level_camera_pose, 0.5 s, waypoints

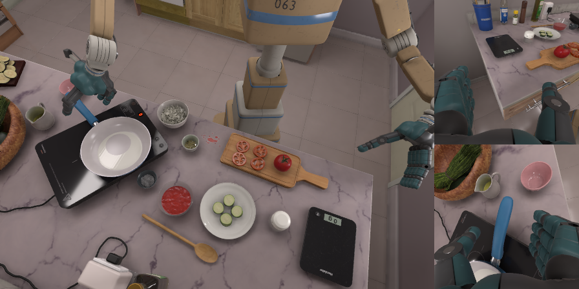R -464 740 578, -53 85 -6, 43 33 84, 117, tips 0 -75 181, 43 68 183, 14 68 183, -14 68 183, -43 68 183. L 654 770 354, -61 52 -60, -71 -3 70, 156, tips 0 97 180, 43 -93 183, 14 -93 183, -14 -93 183, -43 -93 183. Camera 879, 4 88 48, 100 -5 0
R384685395447585494543533584117t500500500i500500500m500500500r500500500l500500500 L663692339439552440429497570156t500500500i500500500m500500500r500500500l500500500

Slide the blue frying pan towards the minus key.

R387678385469594515564509576080t500520500i500484500m500484500r500484500l500484500 L663693338
